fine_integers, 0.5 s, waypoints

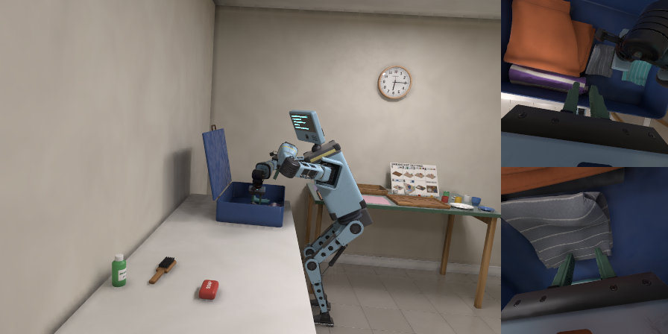R 512 83 22, 0 -10 -99, 100 2 0, 39. L 388 197 240, 33 1 -94, 2 -100 0, 20. Base. Camera 271 2495 662, 12 -98 -16, -99 -13 6
51235,8329,2204,21480,21868,-1073,3854,38824,19690,24000,-30917,-262,-5321,1981,0,0,0

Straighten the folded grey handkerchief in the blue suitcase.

51164,6328,2021,21299,21677,-1517,3863,38852,19666,23991,-30921,-259,-5317,1981,6,-6,-1
